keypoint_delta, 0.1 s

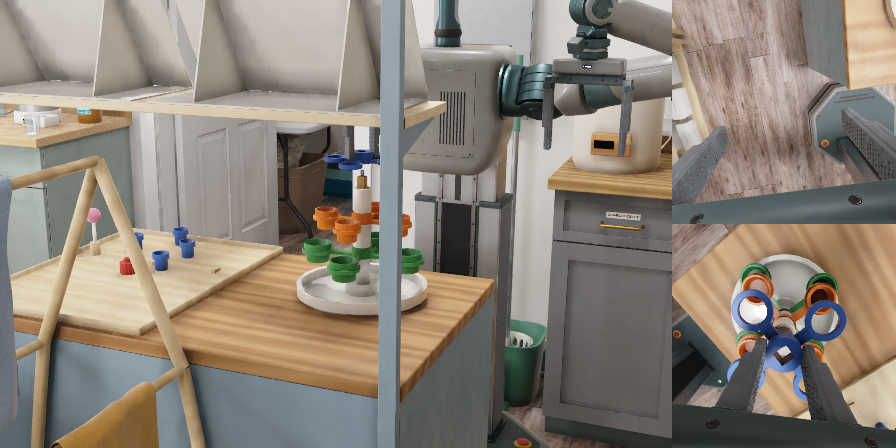R 48 326 1767, 1 100 0, -93 1 -37, 39. L 473 315 1762, 0 100 0, -91 0 42, 128. Base. Camera 618, 0 26 97, 100 0 0

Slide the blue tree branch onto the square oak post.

R501504499489500498508500505 L500500500500500500500500500 B500500500
